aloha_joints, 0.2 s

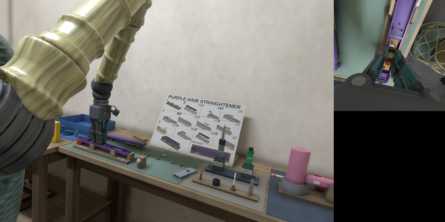R joints 140 1 42 115 -42 -42 154, 578 94 62, 0 0 -100, -100 -7 0, 19. Torso joints 491. Base. Camera -101 -634 368, 85 50 -16, 52 -85 10
[2.437, 0.021, 0.729, 2.007, -0.737, -0.726, 2.685, 0.17, 0.491, 0.000, 0.000, 0.000]

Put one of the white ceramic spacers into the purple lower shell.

[2.458, 0.040, 0.738, 2.006, -0.719, -0.753, 2.666, 0.17, 0.491, 0.000, 0.000, 0.000]
